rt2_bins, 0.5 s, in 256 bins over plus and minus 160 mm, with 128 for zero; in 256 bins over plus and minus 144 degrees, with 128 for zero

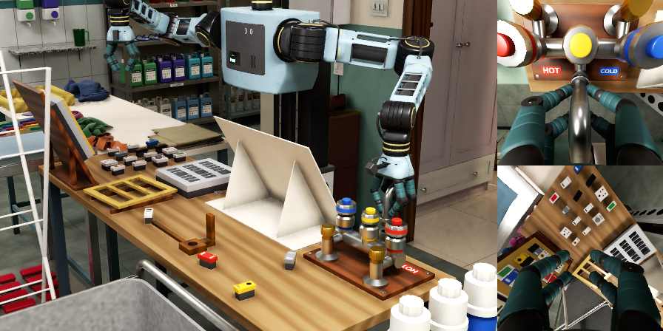R 320 -399 355, 0 0 -100, -71 71 0, 27, tips 19 -22 131, 19 22 131, -19 22 131, -19 -22 131. L 129 608 131, 0 0 -100, 1 -100 0, 13, tips 19 14 130, 19 -15 130, -19 -5 128, -19 5 127. Base. Camera 1207 1537 684, -56 -77 -31, -81 59 -1

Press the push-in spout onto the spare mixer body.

0 128 128 128 128 128 128 193 128 128 128 128 128 128 128 128 128 128 128 128 127 128 118 128 128 128 255 128 128 128 128 128 128 128 128 128 128 128 128 128 128 128
